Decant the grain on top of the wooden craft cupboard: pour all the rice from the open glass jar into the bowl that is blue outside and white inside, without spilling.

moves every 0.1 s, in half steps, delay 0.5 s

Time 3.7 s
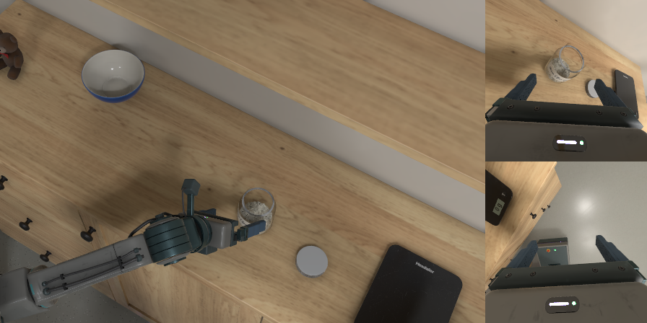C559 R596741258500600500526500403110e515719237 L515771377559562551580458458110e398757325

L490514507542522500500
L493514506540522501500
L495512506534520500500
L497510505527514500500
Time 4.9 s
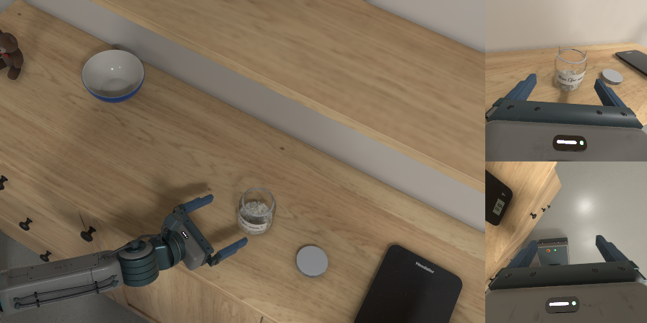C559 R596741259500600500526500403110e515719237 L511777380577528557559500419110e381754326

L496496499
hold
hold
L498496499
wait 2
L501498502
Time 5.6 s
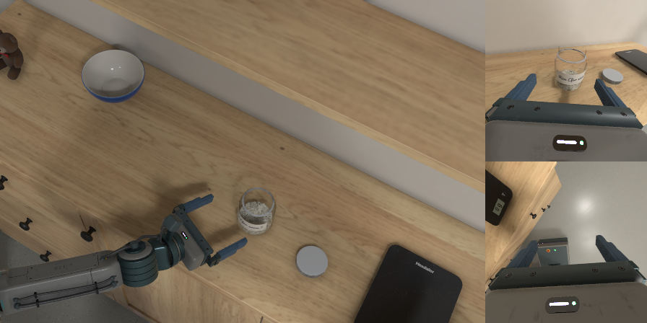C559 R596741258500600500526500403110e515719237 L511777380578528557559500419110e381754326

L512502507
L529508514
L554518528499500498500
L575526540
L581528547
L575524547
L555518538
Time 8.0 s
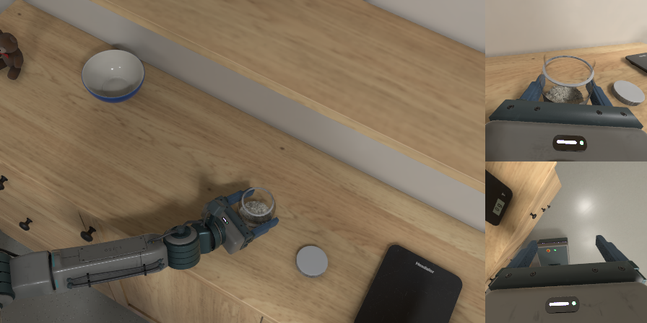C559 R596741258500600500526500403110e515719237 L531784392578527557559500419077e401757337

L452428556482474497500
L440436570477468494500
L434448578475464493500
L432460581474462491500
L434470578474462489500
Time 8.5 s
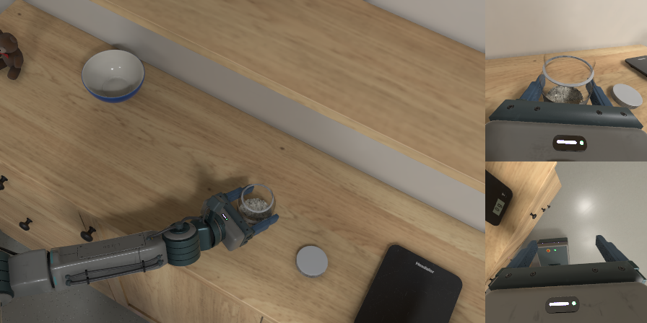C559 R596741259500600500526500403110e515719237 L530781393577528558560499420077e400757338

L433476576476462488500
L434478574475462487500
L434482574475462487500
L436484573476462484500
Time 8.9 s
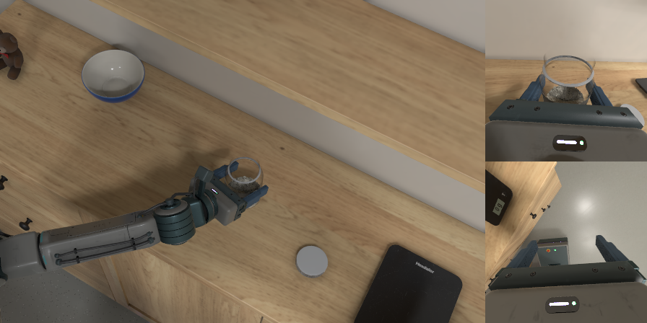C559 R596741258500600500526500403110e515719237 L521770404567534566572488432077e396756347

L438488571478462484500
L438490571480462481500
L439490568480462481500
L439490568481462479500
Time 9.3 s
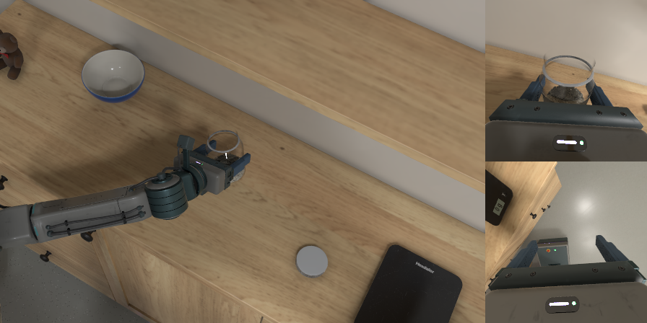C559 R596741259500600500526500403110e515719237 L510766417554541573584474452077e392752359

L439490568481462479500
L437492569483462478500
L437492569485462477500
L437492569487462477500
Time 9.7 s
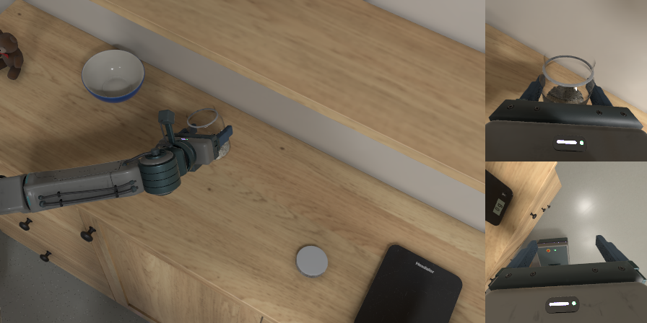C559 R596741259500600500526500403110e515719237 L500765430542547578589461476077e387747373

L436492571486462475500
L434494572488462474500
L433494574490462474500
L429494578492464473500
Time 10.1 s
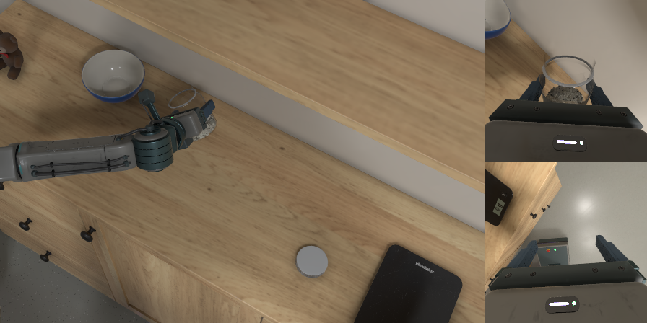C559 R596741259500600500526500403110e515719237 L490764442531551580585448501077e383738386

L429494582493464475500
L431494577495468476500
L439494568496470478500
L453494552497478484500
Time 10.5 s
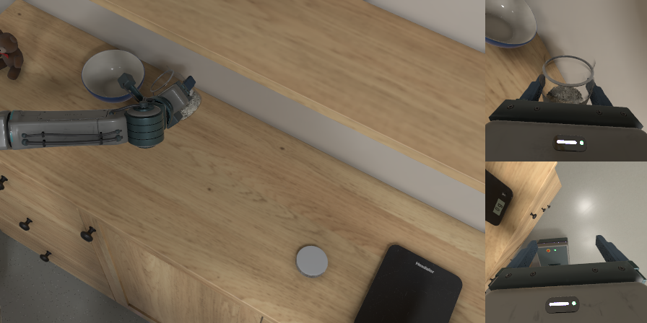C559 R596741259500600500526500403110e515719237 L479764454520555581575438523077e378728398

L469494534499486490500
L480494516501492496500
L491494505
hold
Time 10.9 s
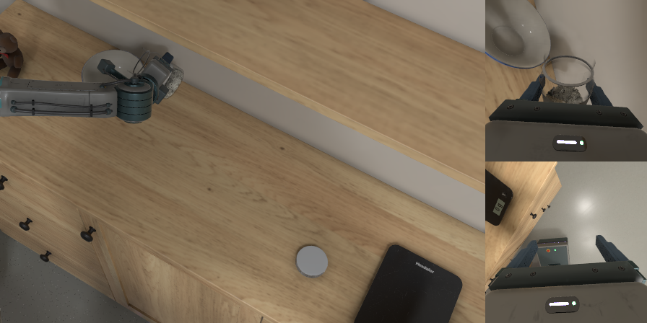C559 R596741259500600500526500403110e515719236 L468764468511556582558429541077e374714408

hold
hold
hold
hold
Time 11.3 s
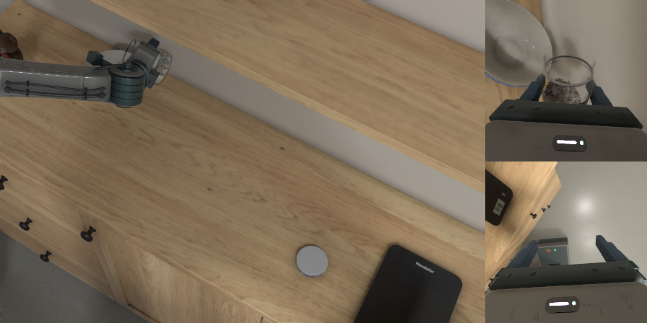C559 R596741259500600500526500403110e515719236 L462764476507556582548426547077e372707413

L498494494
hold
hold
L496494495
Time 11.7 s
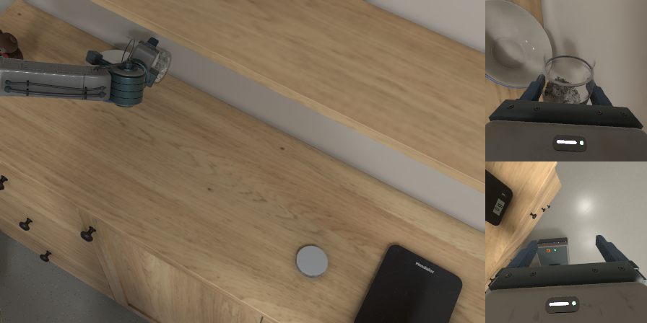C559 R596741259500600500526500403110e515719236 L461764476506556582547426547077e372707413

hold
hold
hold
L499498498500500492500
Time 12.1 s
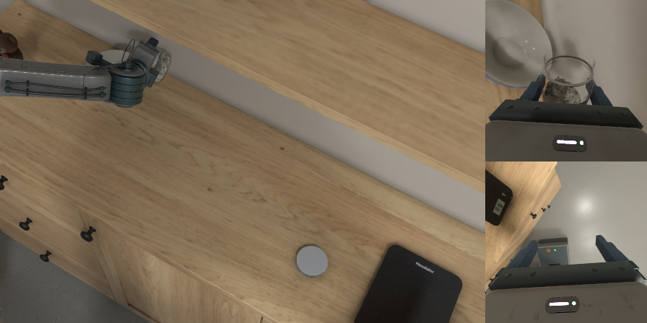C559 R596741259500600500526500403110e515719236 L461764476506556582547426547077e372707413

L499502498500500485500
L499508498498500473500
L500510500498500465500
L501508502496500457500
L501502502497500455500
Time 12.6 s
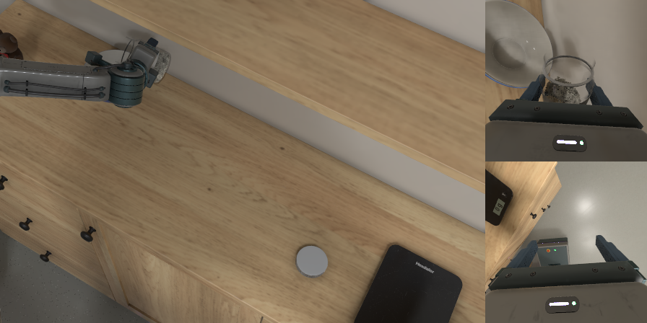C559 R596741259500600500526500403110e515719236 L461764476506556582548426547077e372707413

L499494504496500453500
L497490505498500452500
L495488504498502452500
L492490502496502453500
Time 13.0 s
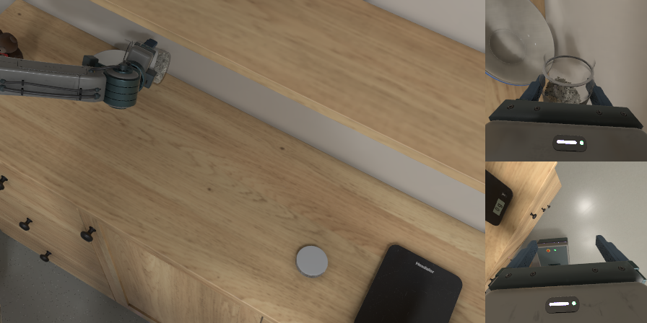C559 R596741259500600500526500403110e515719236 L462766476513556582538421548077e370705413

L490490501496500453500
L488492502496500453500
L485494500496500453500
L483496499494500454500
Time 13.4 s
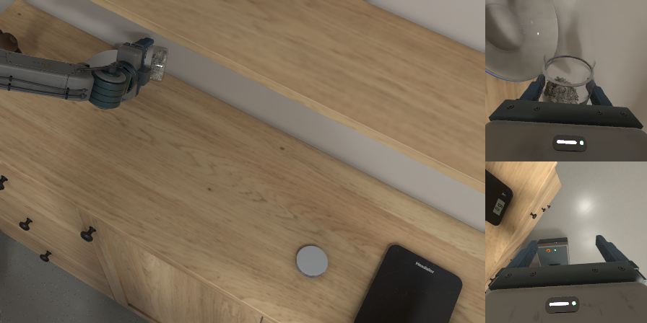C559 R596741259500600500526500403110e515719236 L462766478528551581515414549077e367698416

L482496497496500457500
L482492497496500459500
L482490497497500463500
L483486499498500465500
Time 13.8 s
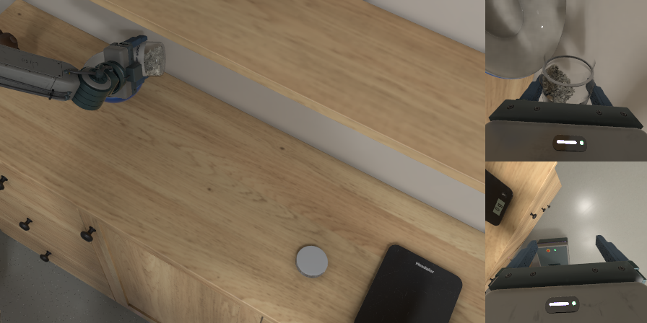C559 R596741259500600500526500403110e515719236 L461766478541543580492414551077e364691417

L485486498497500468500
L485486498497500470500
L485486498497500470500
L482486497499500469500
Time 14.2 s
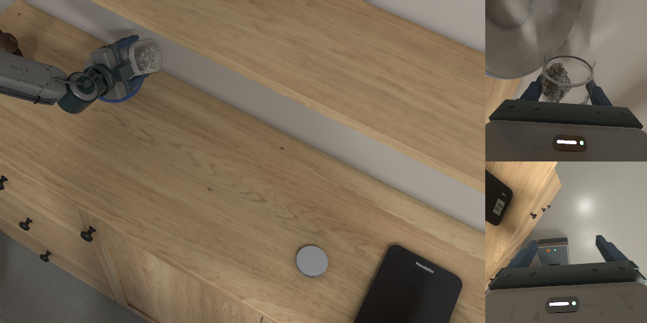C559 R596741259500600500526500403110e515719236 L458766479551533579471420553077e361691416

L482486497499500469500
L482486497499500469500
L483488499497500470500
L481490499497500470500
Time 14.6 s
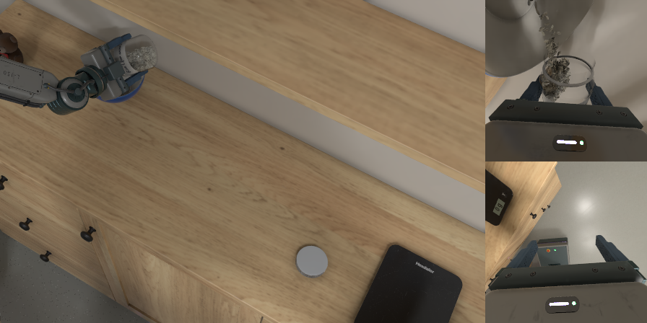C559 R596741259500600500526500403110e515719236 L456764479557524578456429554077e359691415

L483490499497500470500
L481490499497500470500
L483490499498500471500
L485492498498500473500
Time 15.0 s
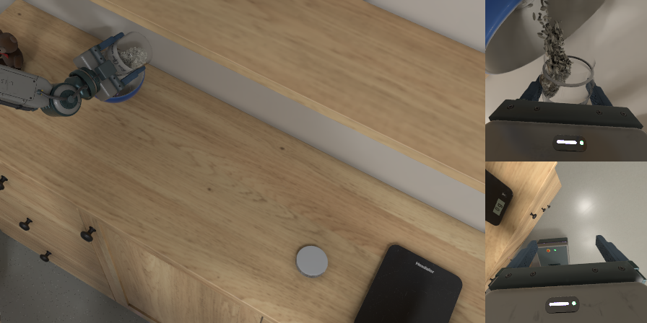C559 R596741259500600500526500403110e515719236 L453763479561515578444438555077e357693413

L487494498500500479500
L491494497500500485500
hold
hold
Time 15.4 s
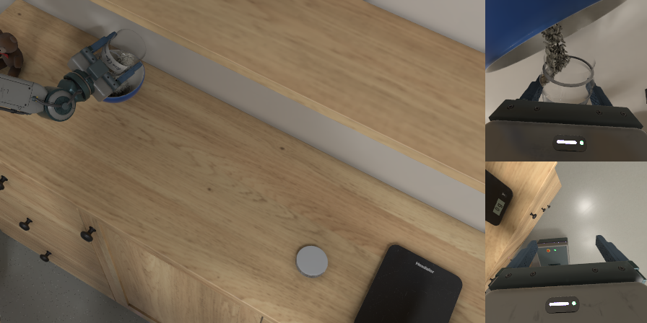C559 R596741259500600500526500403110e515719236 L450762479562505578434450556077e356696410

hold
hold
hold
hold
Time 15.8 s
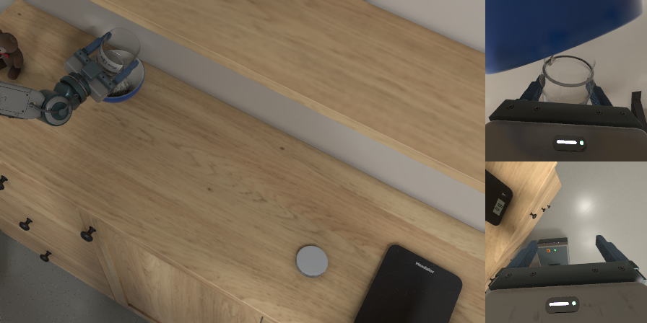C559 R596741259500600500526500403110e515719236 L448761480563498578428460557077e355700408

hold
hold
L501494496506500505500
L505490490509502510500
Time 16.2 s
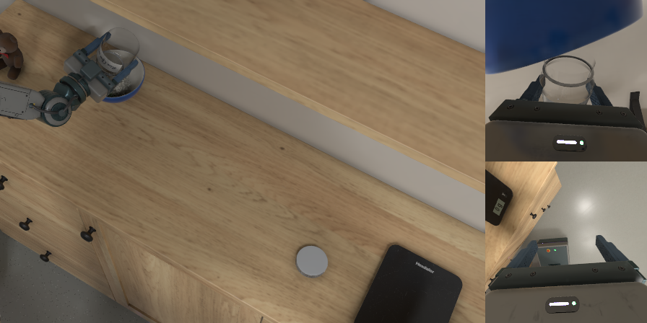C559 R596741259500600500526500403110e515719236 L448761480563497578428461557077e355700407

L520482475518504518500
L534472459526506525500
L547470446532506530500
L553470440533506534500
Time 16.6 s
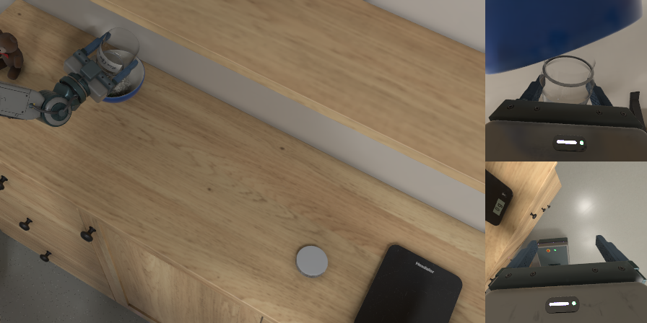C559 R596741259500600500526500403110e515719236 L448761480563497578428461557077e355700407

L556474437533508534500
L556476437533508534500
L554480438535508533500
L553482440535508533500
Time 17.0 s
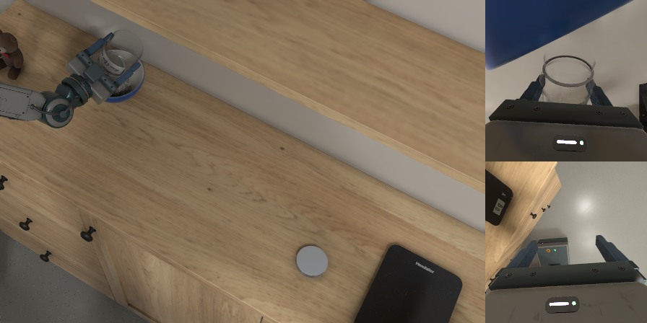C559 R596741259500600500526500403110e515719236 L451760477564496577433450554077e355700408

L553486440535508533500
L553488440533508534500
L553490440533508534500
L551490441533508534500
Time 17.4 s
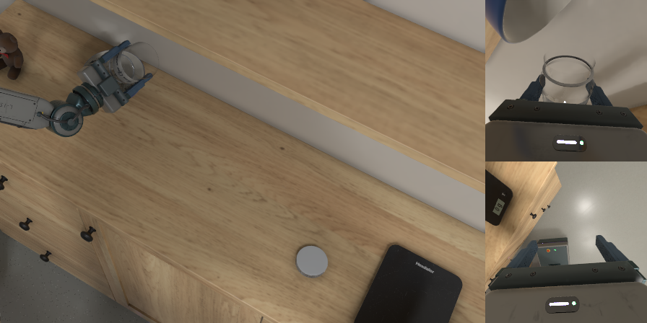C559 R596741259500600500526500403110e515719236 L460756467568495573447428545077e355702407

L551492441535508533500
L549494441535508533500
L549496441535508533500
L549496441533508534500
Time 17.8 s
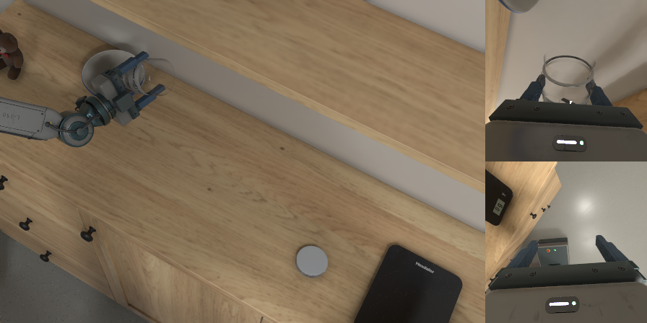C559 R596741259500600500526500403110e515719236 L470754457572495569465411530077e355707403

L550498443533508534500
L550500443533508534500
L550500443536508535500
L550502443536508535500
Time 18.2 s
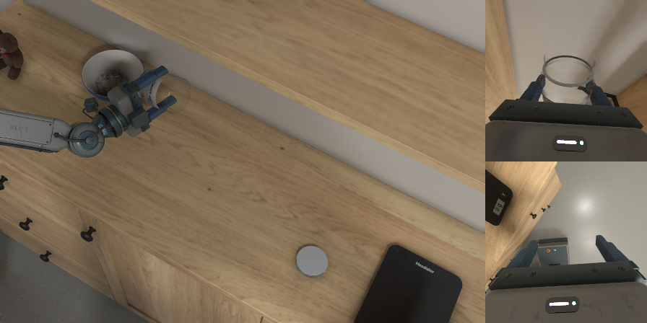C559 R596741259500600500526500403110e515719237 L479753448576496565484402513077e357714399

L550502443535508533500
L548504444533508534500
L547506442533508534500
L547506442533508534500
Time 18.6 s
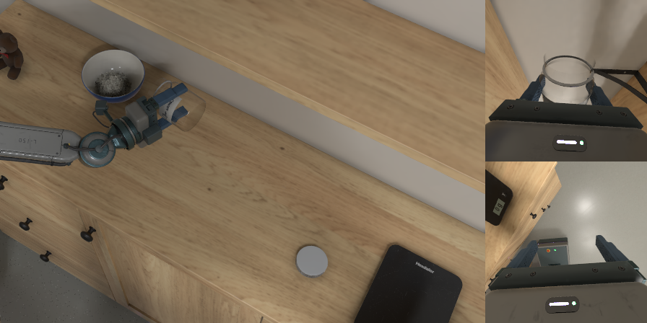C559 R596741259500600500526500403110e515719237 L487754438579500561505400494077e360722393

L548510444535506533500
L550510443536508535500
L550512443536508535500
L550514443536508535500
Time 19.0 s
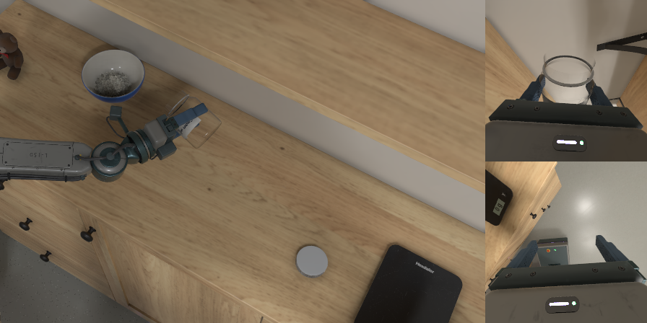C559 R596741259500600500526500403110e515719237 L496755429581504558524407473077e364731385

L548518444535508533500
L548520444533508534500
L546524444533508534500
L548524444534508536500
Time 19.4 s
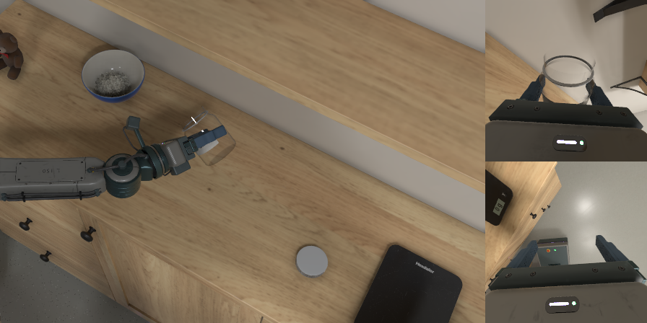C559 R596741259500600500526500403110e515719237 L504757420582509556540420455077e370740375

L547530446536508535500
L547532446536508535500
L545540447535508533500
L543546449533508534500
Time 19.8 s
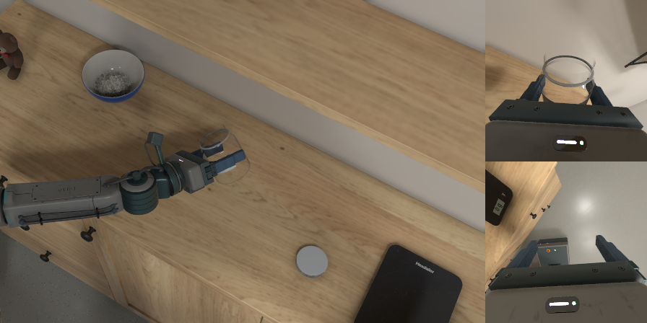C559 R596741259500600500526500403110e515719237 L513761411582515555552440439077e379748364

L539554455533508534500
L532560461530506531500
L522558470521504523500
L515554479512502513500
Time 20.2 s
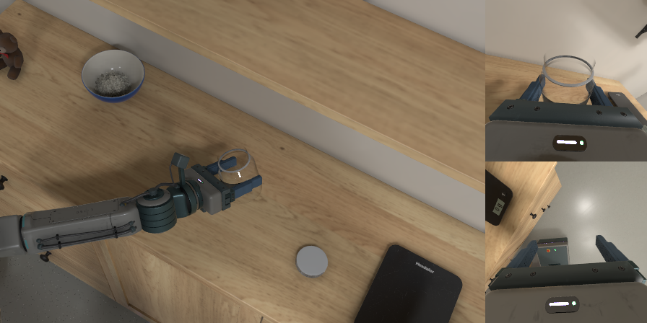C559 R596741259500600500526500403110e515719237 L521766402581520555559465427077e388754352

L507542488506502507500
L503530495
L499516498
L498506499
